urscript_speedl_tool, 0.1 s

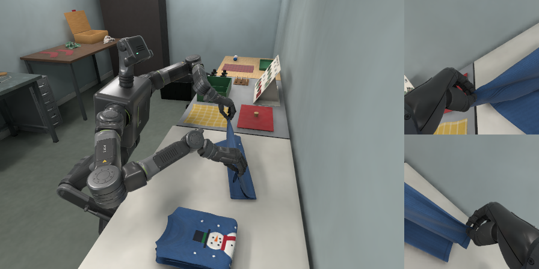R 139 608 714, 39 92 0, 92 -39 -1, 0, tips 17 45 122, 23 59 126, 4 57 125, -12 51 122, -27 53 109. L 142 607 1141, 20 98 0, -98 20 1, 0, tips 16 -44 122, 19 -59 125, 4 -57 125, -12 -53 122, -28 -54 109. Base. Camera 747, 0 53 85, 100 -1 0

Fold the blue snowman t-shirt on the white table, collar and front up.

speedl(in_tool([0.001, -0.067, 0.023, -0.18, 0.00, 0.00]), a=5) # right
rq_move(255) # right
set_thumb([0.000, 0.000, 0.000]) # right
set_index([0.000, 0.000, 0.000]) # right
set_middle([0.000, 0.000, 0.000]) # right
set_ring([0.000, 0.000, 0.000]) # right
set_little([0.000, 0.000, 0.000]) # right
speedl(in_tool([0.005, 0.056, 0.037, 0.00, 0.00, 0.00]), a=5) # left
rq_move(255) # left
set_thumb([0.000, 0.000, 0.000]) # left
set_index([0.000, 0.000, 0.000]) # left
set_middle([0.000, 0.000, 0.000]) # left
set_ring([0.000, 0.000, 0.000]) # left
set_little([0.000, 0.000, 0.000]) # left
set_base([0.000, 0.000, 0.00])
